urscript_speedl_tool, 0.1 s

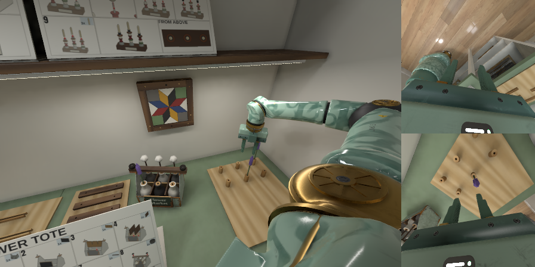R 219 429 497, -1 100 0, 95 1 -31, 38. L -607 450 -270, -1 100 0, -75 0 66, 48. Base. Head -45 34. Camera 1465, 0 56 83, 100 0 0

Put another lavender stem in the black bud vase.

speedl(in_tool([0.035, 0.056, 0.031, 0.00, 0.00, 0.00]), a=5) # right
rq_move(167) # right
speedl(in_tool([0.000, 0.000, 0.000, 0.00, 0.00, 0.00]), a=5) # left
rq_move(144) # left
set_base([0.000, 0.000, 0.00])
set_head([0.00, 0.00])
